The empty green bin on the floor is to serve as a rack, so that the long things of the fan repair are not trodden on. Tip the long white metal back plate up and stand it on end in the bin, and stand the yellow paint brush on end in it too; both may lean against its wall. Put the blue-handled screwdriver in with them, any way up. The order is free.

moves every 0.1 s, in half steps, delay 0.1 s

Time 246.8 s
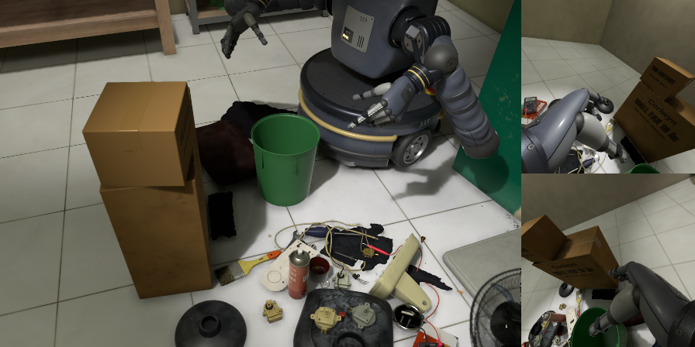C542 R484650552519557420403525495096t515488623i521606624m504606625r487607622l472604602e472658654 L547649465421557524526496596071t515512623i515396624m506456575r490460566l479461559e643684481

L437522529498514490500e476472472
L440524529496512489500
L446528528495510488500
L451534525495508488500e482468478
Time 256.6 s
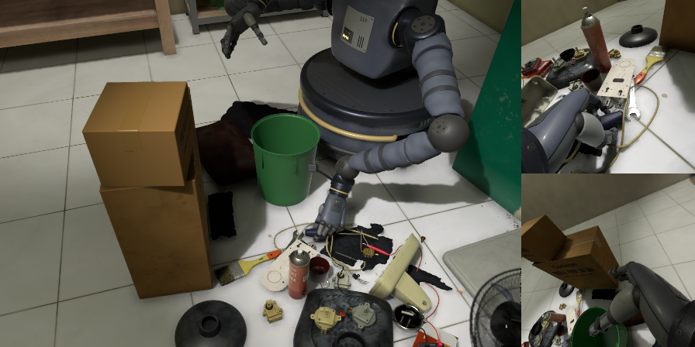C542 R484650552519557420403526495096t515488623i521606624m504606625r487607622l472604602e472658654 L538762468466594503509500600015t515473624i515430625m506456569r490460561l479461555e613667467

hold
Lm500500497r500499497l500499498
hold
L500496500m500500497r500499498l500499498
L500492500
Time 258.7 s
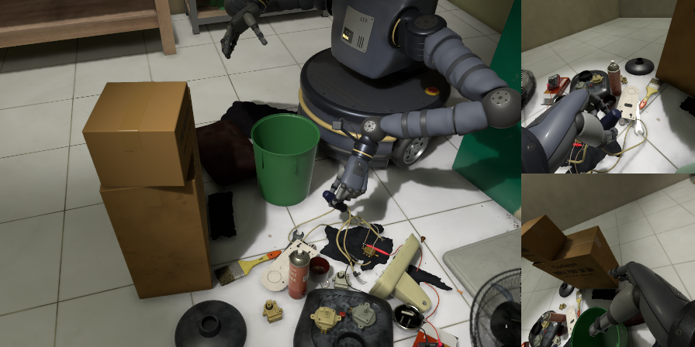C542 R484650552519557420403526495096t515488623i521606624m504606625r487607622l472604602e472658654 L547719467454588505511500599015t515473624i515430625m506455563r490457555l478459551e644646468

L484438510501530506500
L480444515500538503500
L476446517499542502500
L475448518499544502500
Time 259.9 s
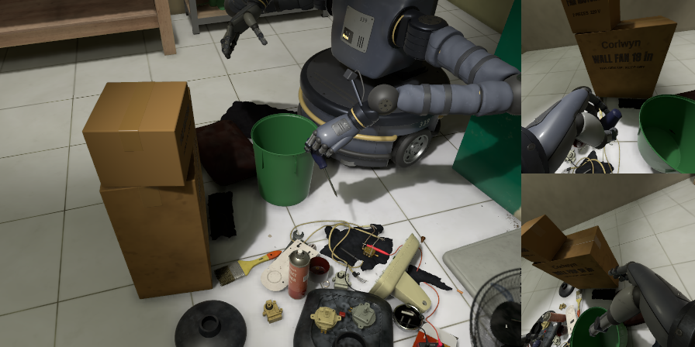C542 R484650552519557420403526495096t515488623i521606624m504606625r487607622l472604602e472658654 L532683479474588540586502551015t514473624i515430625m506455563r490457555l478459551e646640469

L475454524497546500500
L479462532498546499500
L481470539498546499500
L484478544498546499500
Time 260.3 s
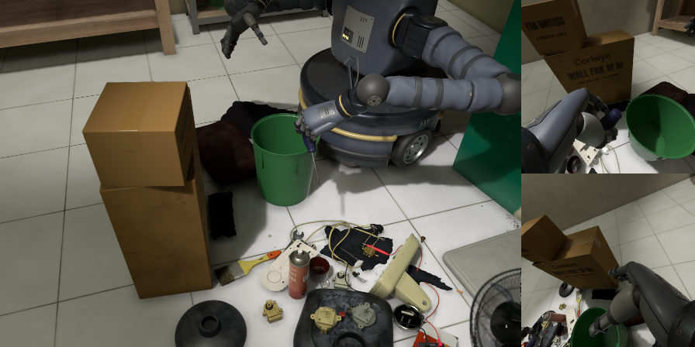C542 R484650552519557420403526495096t515488623i521606624m504606625r487607622l472604602e472658654 L527673487491589545599502514015t514473624i515430625m506455563r490457555l478459551e635638465

L487486547500546500500
L489488551499544502500
L488490552497544500500e450492492
L488488552498544499500e441492493
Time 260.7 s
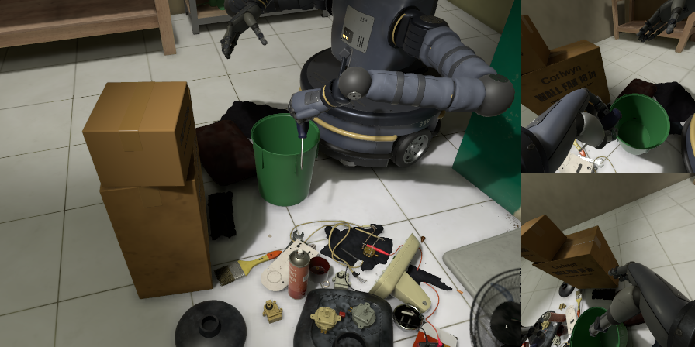C542 R484650552519557420403525495096t515488623i521606624m504606625r487607622l472604602e472659654 L525670498507589544598503480015t514473624i515430625m506455563r490457555l478459551e624637463

L489488551498544499500e437496495
L491490552498546499500e434494498
L490490554500546500500e432496501
L488488552500544500500e432496504
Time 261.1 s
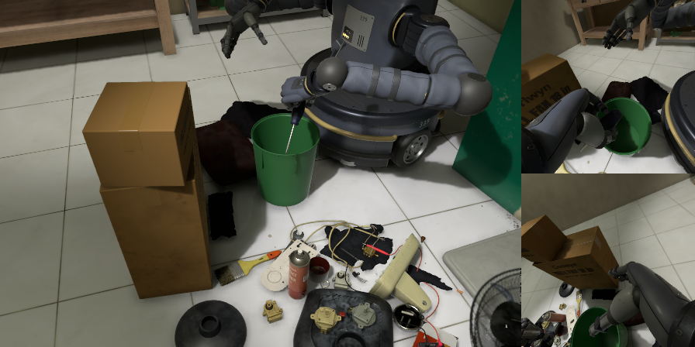C542 R484650552519557420403526495096t515488623i521606624m504606625r487607622l472604602e472658654 L524668508521590539587501451015t514473624i515430625m506455563r490457555l478459551e609636463

L490486554497544500500e426492509
L490490554497544500500e425490513
L489490548498540499500e435496513
L493490541498534499500e442498514
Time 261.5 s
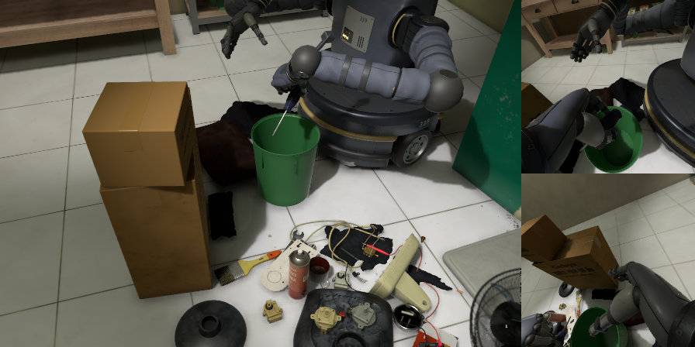C542 R484650552519557420403526495096t515488623i521606624m504606625r487607622l472604602e472658654 L522666520534590528563500423015t514473624i515430625m506455563r490457555l478459551e594634465

L496494530500524500500e460500511
L498496519500514500500e475496508
L498498509500508500500
hold
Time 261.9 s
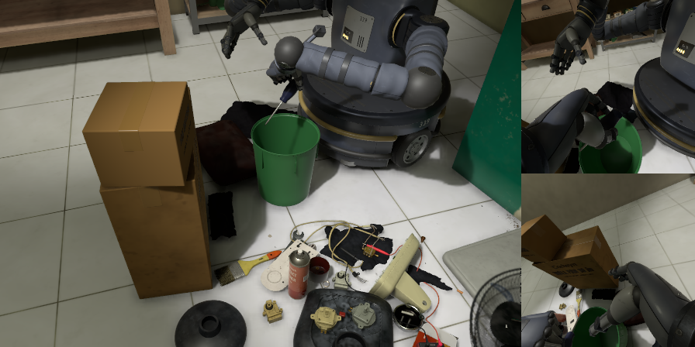C542 R484650552519557420403526495096t515488623i521606624m504606625r487607622l472604602e472658654 L521665525537590523552500415015t514473624i515430625m506455563r490457555l478459551e587634467

hold
L500498500
L500500500
L500512500497500500500
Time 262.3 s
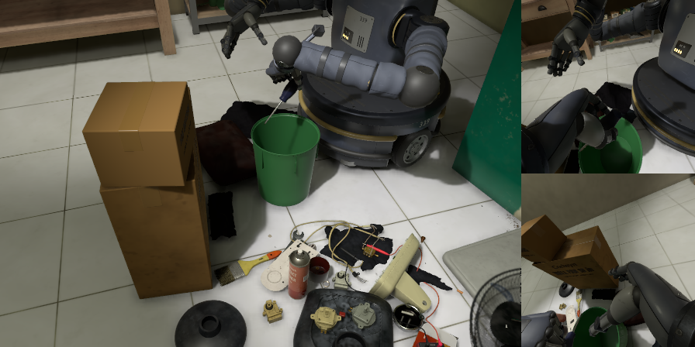C542 R484650552519557420403526495096t515488623i521606624m504606625r487607622l472604602e472658654 L521665525537590523552500415015t514473624i515430625m506455563r490457555l478459551e587634467

L502526501496502499500
L502550504493506496500
L502574504487508497500t502491498
L502592504485508496500e486522504
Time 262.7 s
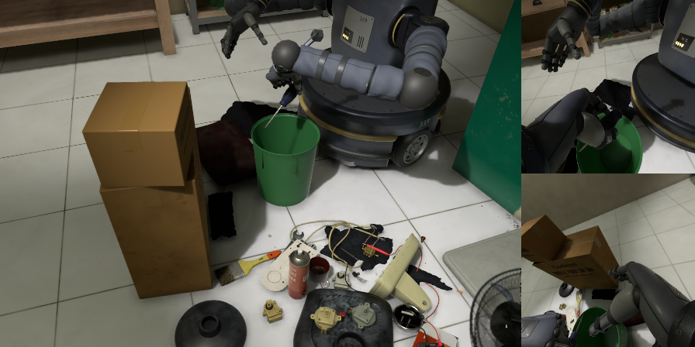C542 R484650552519557420403526495096t515488623i521606624m504606625r487607622l472604602e472658654 L521676525540590516549494413015t515473624i515430625m506455563r490457555l478459551e585637467

L503600505484510497500e479524506
L502604507483510496500e477528509
L502604507483510496500e471528513
L503606505483510496500e473534514
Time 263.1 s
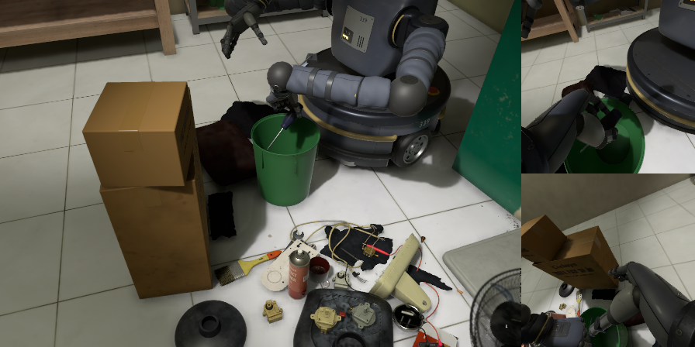C542 R484650552519557420403526495096t515488623i521606624m504606625r487607622l472604602e472658654 L522699526544590501542481411015t515473624i515430625m506455563r490457555l478459551e580643470

L503606505484510497500e472534516
L503606505484510497500e469534519
L503602505484510497500e471534520
L502594504486508499500
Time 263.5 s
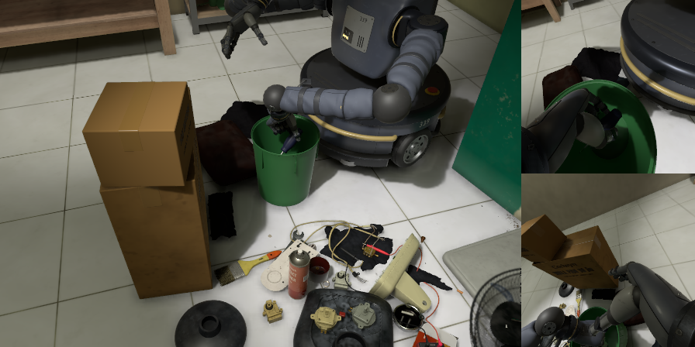C542 R484650552519557420403526495096t515488623i521606624m504606625r487607622l472604602e472658654 L523719526546588489535470411015t515473624i515430625m506455563r490457555l478459551e573651474

L502586501490506500500
L503574500496504499500
L504564498497502500500
L504550495
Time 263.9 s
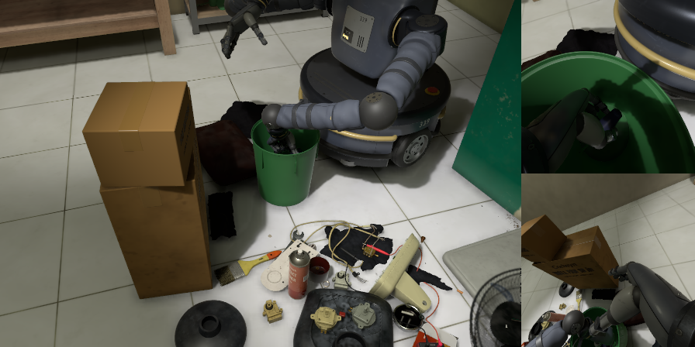C542 R484650552519557420403526495096t515488623i521606624m504606625r487607622l472604602e472658654 L524738526547587482531465412015t515473624i515430625m506455563r490457555l478459551e570660478

L504538493
L504522493e502506501
L502510494e501498498
Lt500491498
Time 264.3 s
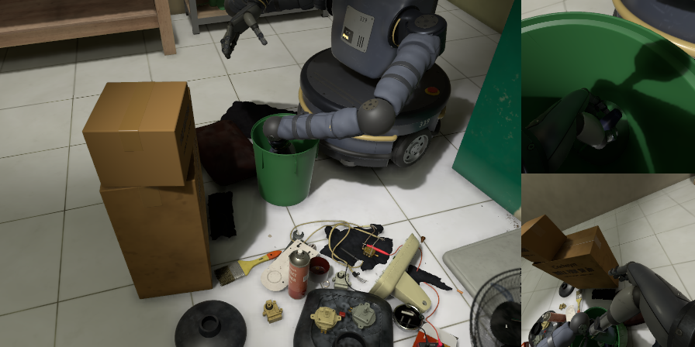C542 R484650552519557420403526495096t515488623i521606624m504606625r487607622l472604602e472658654 L524745525546587481531464412015t516473624i515430625m506455563r490457555l478459551e570662478

hold
hold
L500500500
Lt500494499i501507499
Lt500498500i500502500
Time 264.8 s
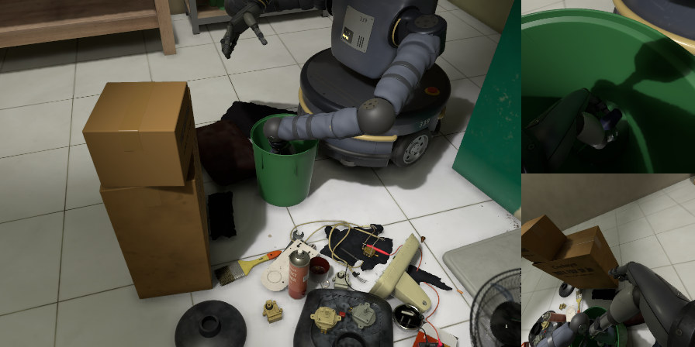C542 R484650552519557420403526495096t515488623i521606624m504606625r487607622l472604602e472658654 L524745525546587481531464412016t515473624i515430625m506455563r490457555l478459551e570662478

Lt500501500i500499500
Lt500502500i500498500
Lt500503500i500497500
Lt500504500i500496500
Lt500506500i500497500m500501505r500502504l500501504
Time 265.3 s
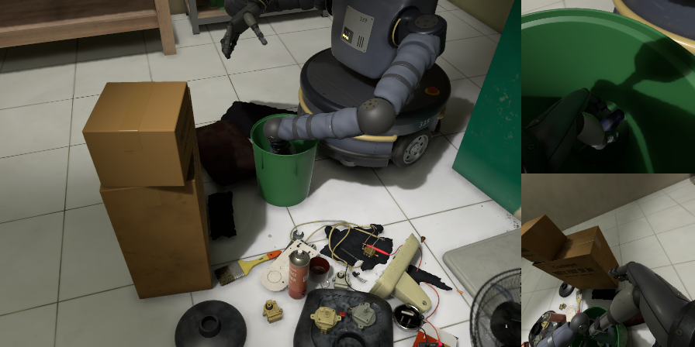C542 R484650552519557420403526495096t515488623i521606624m504606625r487607622l472604602e472658654 L524745525546587481531464412021t515476624i515426626m506455563r490457555l478459551e570662478

Lt500505500m500502507r500501503l500501503
Lm500501507r500502506l501502505
Lt500502500m500500506l500500503
Ll500500503
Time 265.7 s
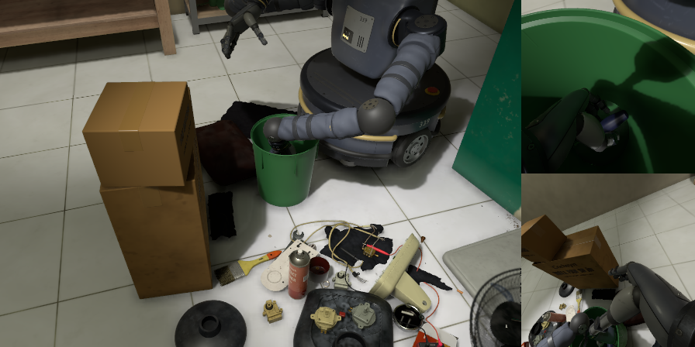C542 R484650552519557420403526495096t515488623i521606624m504606625r487607622l472604602e472658654 L524745525546587481531464412026t515481624i515424626m506457571r490459562l478460556e570662478

Lr500500502l500500503
Lm500500501r500500502l500500502
Lm500500501r500500502l501500501
Lr500500502l501500501
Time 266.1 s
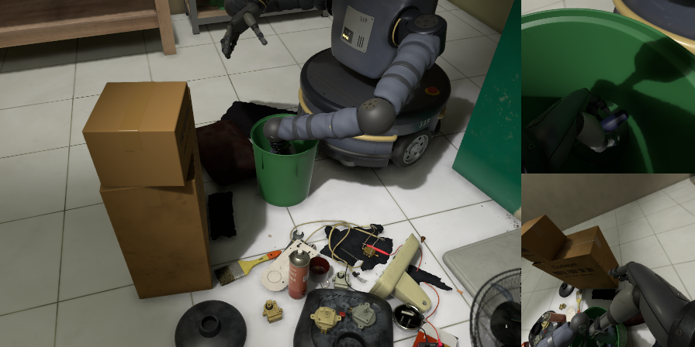C542 R484650552519557420403526495096t515488623i521606624m504606625r487607622l472604602e472658654 L524745525546587481531464412026t515482624i515424626m506457574r490460565l479460559e570662478

Lr500500502
L500494500l500501501
L498484499
L497470497
L497456497
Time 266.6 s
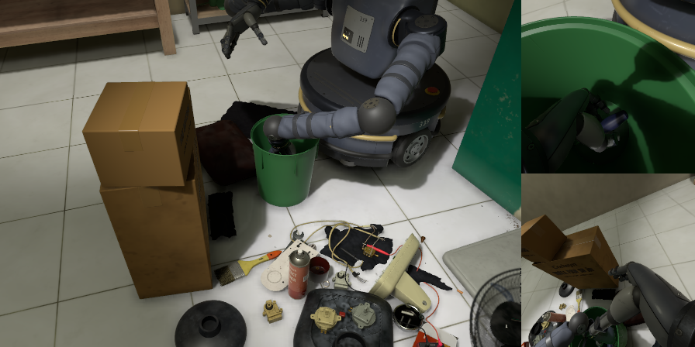C542 R484650552519557420403526495096t515488623i521606624m504606625r487607622l472604602e472658654 L524742524546587481531464412026t515482624i515424626m506457574r490460566l478461560e570660477

L497440497503498500500
L494426498507496501500e514462483
L491414495510494503500
L490404497513492503500
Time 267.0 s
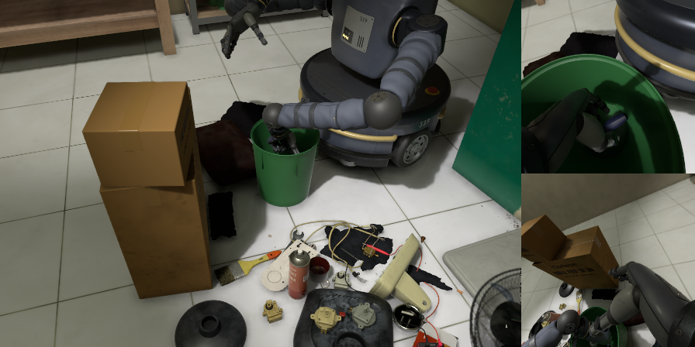C542 R484650552519557420403526495096t515488623i521606624m504606625r487607622l472604602e472658654 L522723524545589488535470411026t515482624i515424626m506457574r490460566l478461560e573653474

L490396497516490503500
L490394497516490503500e524460483
L491402495516490503500e521464487
L491416495513492503500e519472490
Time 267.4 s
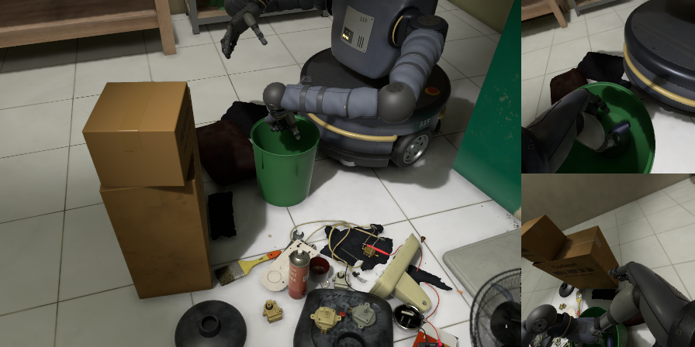C542 R484650552519557420403526495096t515488623i521606624m504606625r487607622l472604602e472658654 L520701524542591502542482411026t515482624i515424626m506457574r490460566l478461560e579645470

L494440498510494500500
L496462499507496501500
L497484500
L500496500
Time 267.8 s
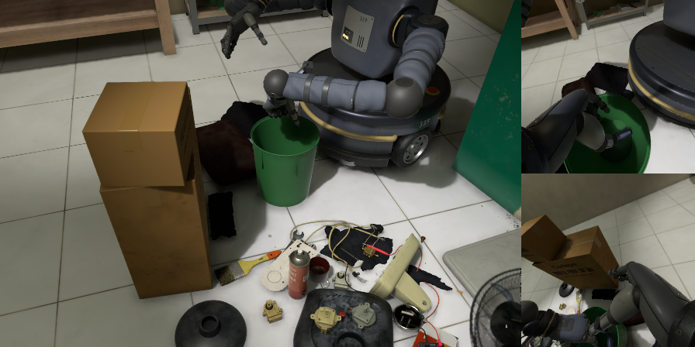C542 R484650552519557420403526495096t515488623i521606624m504606625r487607622l472604602e472658654 L519694524542591506544486412026t515482624i515424626m506457574r490460566l478461560e581643469

L500500500
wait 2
Lt500504501i500496501
Lt500513501i500486501
Lt500522501i500477500
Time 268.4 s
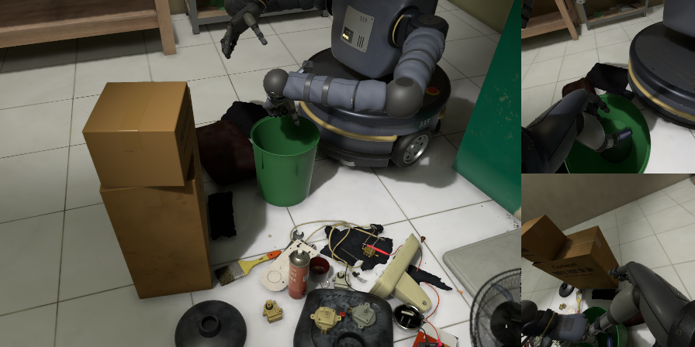C542 R484650552519557420403526495096t515488623i521606624m504606625r487607622l472604602e472658654 L519694524542591506544486411030t515484625i515421626m506457574r490460566l478461560e580643469

Lt500525498i500477497
Li501485497
Lt500509498
hold
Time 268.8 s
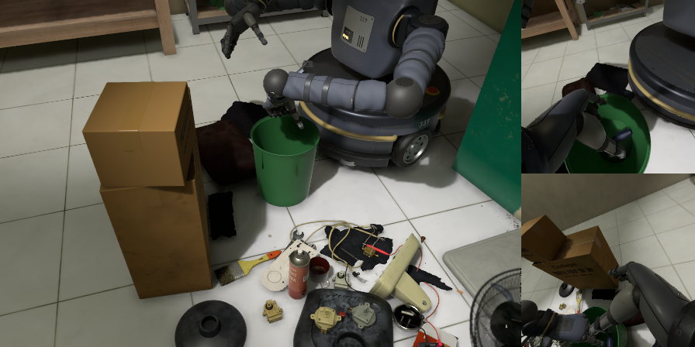C542 R484650552519557420403526495096t515488623i521606624m504606625r487607622l472604602e472658654 L519694524542591506544486411068t515510624i515397625m506457574r490460566l478461560e580643469

hold
hold
L496500492500496500500t500490501i499505501
L495500481498490499500t500484501i499511502
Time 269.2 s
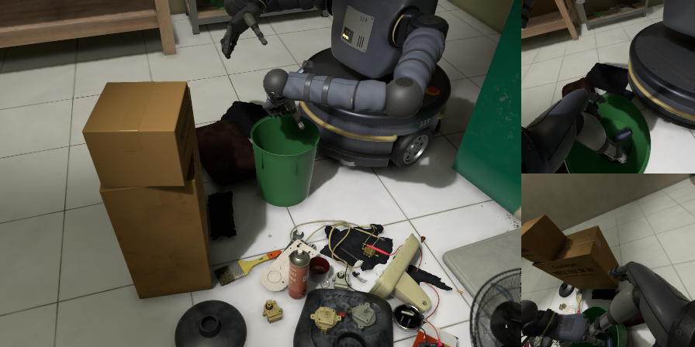C542 R484650552519557420403526495096t515488623i521606624m504606625r487607622l472604602e472658654 L519694523542591507545486412068t515510623i515396624m506457574r490460566l478461560e581643469

L491502464498482499500t500485498i500512501
L485502449497476500500t500488492i500513495
L481502435497468500500t501488484i500511490
L477500427496462499500t501490486i501512483e526490490
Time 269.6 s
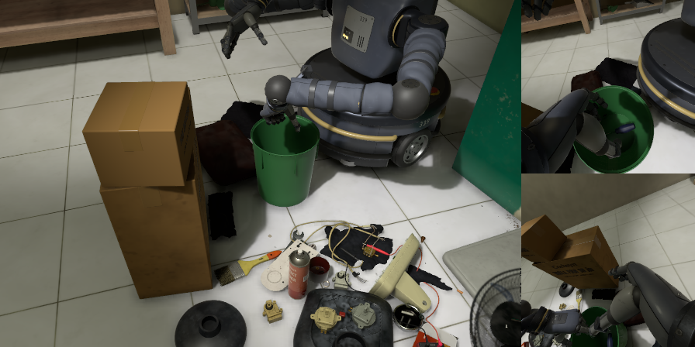C542 R484650552519557420403526495096t515488623i521606624m504606625r487607622l472604602e472658654 L515695510540591514563484424036t516487613i515416618m506457574r490460566l478461560e585643467

L477502424494458501500t501489490i502510487e526488490
L479502425494456501500t500496496i501509493e529490490
L480504427496456499500t500496498i500503498
L479500431494456501500t500500499
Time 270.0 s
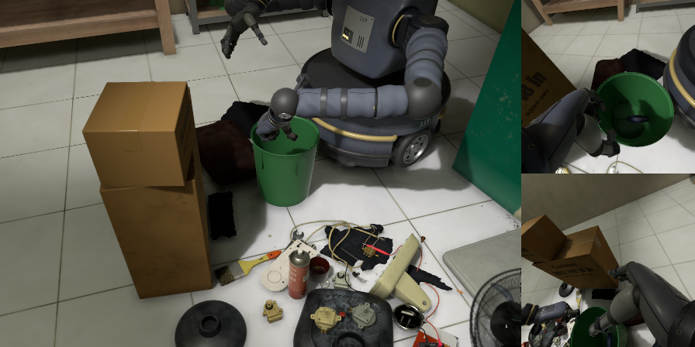C542 R484650552519557420403526495096t515488623i521606624m504606625r487607622l472604602e472658654 L511695496535591522582481446024t516481606i516426608m506457574r490460566l478461560e591641465

L481506435494458501500t500496499i500504498m500500499r500500499l501500499
L484512440494458501500t500499500i500502500m499500500r500501500l501500500
L486518447496456499500t500497500i500504499r500500499l500500499
L487522453496454499500t501492499i501508498m500500497r500500497l500500498
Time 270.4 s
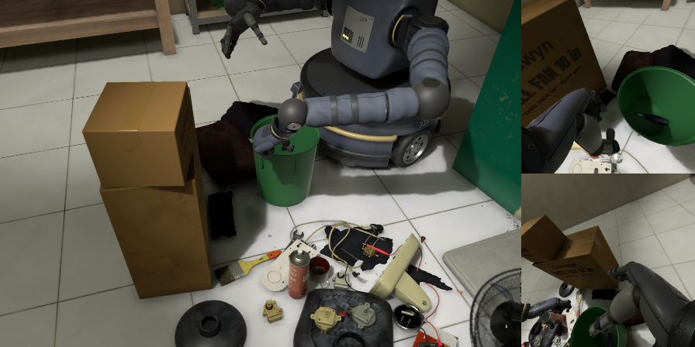C542 R484650552519557420403525495096t515488623i521606624m504606625r487607622l472604602e472658654 L507697483527592529595480477021t516478606i517428607m506457574r490460566l479461559e595641464

L489528460494456501500t500500501i500501500m501500500r500500501l500500501e518496494
L492532462494456501500t500502501i499497502l500500501e515494497
L491532464494456501500i499495502m500500502r500500502
L491532464494456501500t500502500
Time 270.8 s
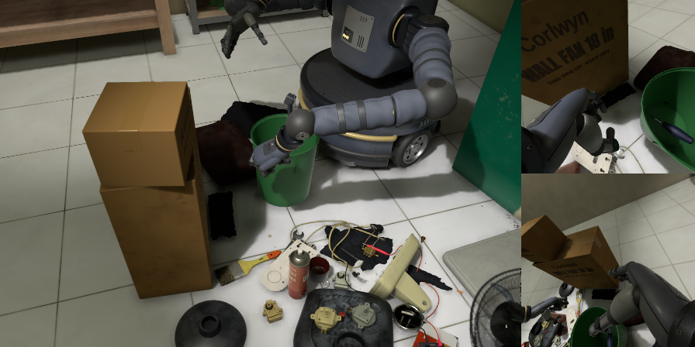C542 R484650552519557420403526495096t515488623i521606624m504606625r487607622l472604602e472658654 L504705474515593533597479515020t516478607i517428608m506457574r490460566l478461560e598640464

L492532465496456499500
L492534465496456499500
L490534465494454501500
L491534467494454501500e492494501
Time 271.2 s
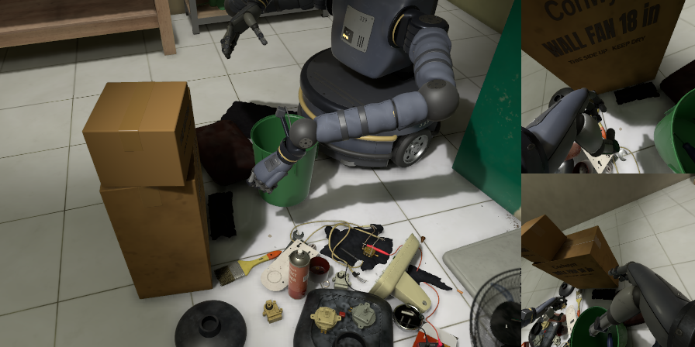C542 R484650552519557420403526495096t515488623i521606624m504606625r487607622l472604602e472658654 L502712467505594534588480544021t517478606i517428608m506457574r490460566l478461559e599641464

L491532467494456501500e485494503
L490532465496456499500e479500503
L491534467496454499500
L491534467494454501500
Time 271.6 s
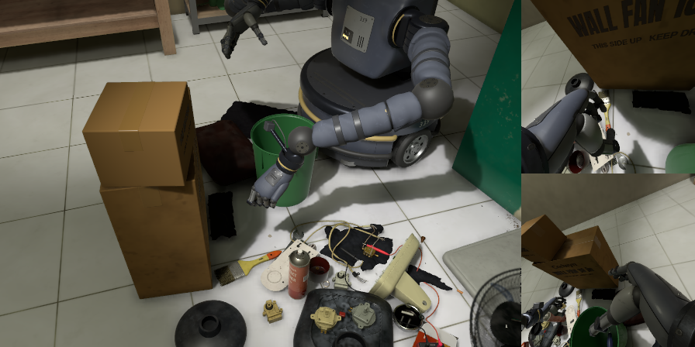C542 R484650552519557420403526495096t515488623i521606624m504606625r487607622l472604602e472658654 L499719459494595530568481571021t517478606i517428608m506457574r490460566l478461559e595641464

L491538467493454499500
L491542467496454499500
L491552470496456499500
L492562472496456499500e455530517
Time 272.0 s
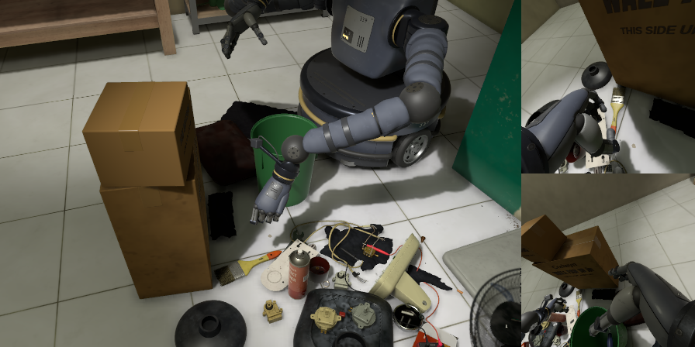C542 R484650552519557420403525495096t515488623i521606624m504606625r487607622l472604602e472658654 L497731451485596522536484592021t517478606i517428608m506457574r490460566l478461559e588645467

L492576475496456499500e450538523
L493582476494456501500e449550528
L495576481494462501500e455550530
L496560486496470499500
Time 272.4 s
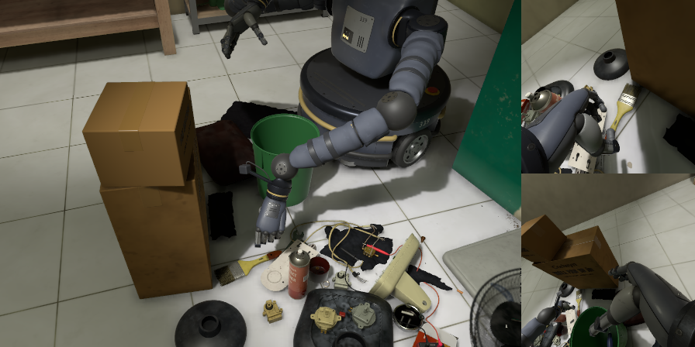C542 R484650552519557420403526495096t515488623i521606624m504606625r487607622l472604602e472658654 L495746446480597515510487599021t517478606i517428608m506457574r490460566l478461559e577655472

L496542492497480500500
L497528495497488500500
L498512496
L500502500500498500500
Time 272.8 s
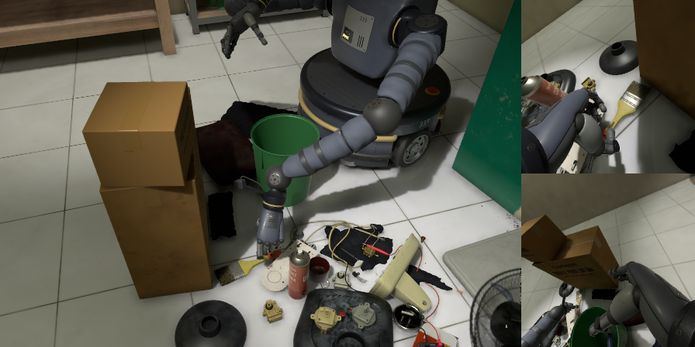C542 R484650552519557420403526495096t515488623i521606624m504606625r487607622l472604602e472658654 L495753445479597511499489599021t517478606i517428608m506457574r490460566l478461559e573661476

hold
hold
L498508499
L497518497
L494532498
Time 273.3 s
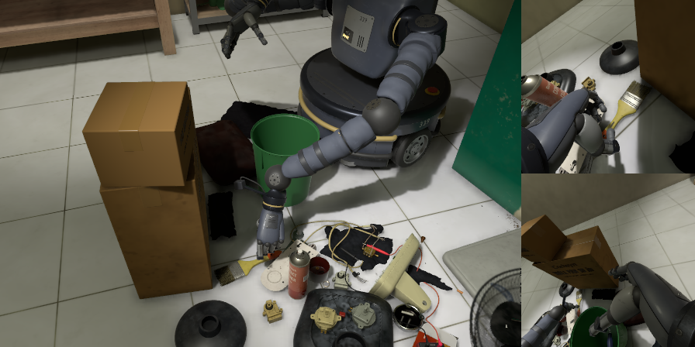C542 R484650552519557420403526495096t515488623i521606624m504606625r487607622l472604602e472658654 L494754445479597511499488599021t517478606i517428608m506457574r490460566l478461559e572662477

L490540497
L491544498
L494540498
L499534502500498500500
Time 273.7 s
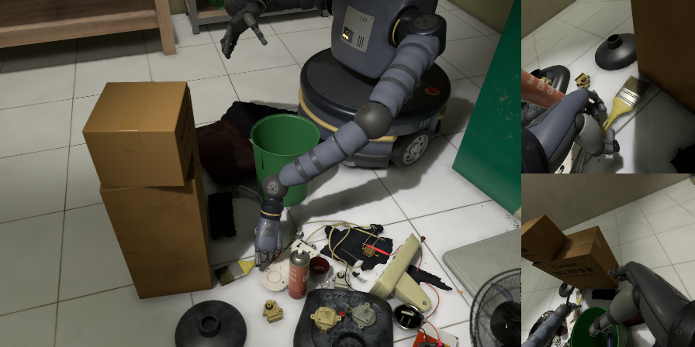C542 R484650552519557420403526495096t515488623i521606624m504606625r487607622l472604602e472658654 L493763444479597511499488599021t517478606i517428608m506457574r490460566l478461559e568670483

L502526507500492500500
L506514515499484502500
L511506522499478502500
L517502527500474500500e498490496
